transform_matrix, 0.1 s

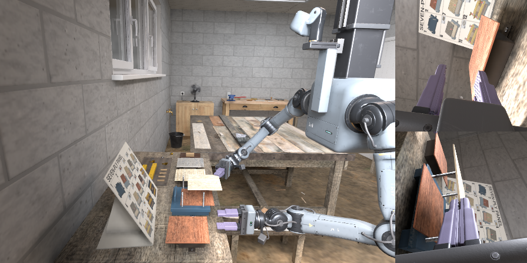R 480 -155 114, 50 86 -1, 0 1 100, 2. L 503 159 80, 100 0 0, 0 0 -100, 42. Base. Camera 624 915 597, -4 -97 -24, -100 3 3
right matrix: -0.865 -0.002 0.503 0.480 0.503 0.008 0.865 -0.155 -0.006 1.000 -0.006 0.114; gripper: 0.002
left matrix: 0.003 0.000 1.000 0.503 -1.000 -0.003 0.003 0.159 0.003 -1.000 0.000 0.080; gripper: 0.042
base: 0.000 0.000 0.000

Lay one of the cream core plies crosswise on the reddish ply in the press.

right matrix: -0.864 -0.003 0.504 0.480 0.504 0.007 0.864 -0.155 -0.006 1.000 -0.005 0.100; gripper: 0.000
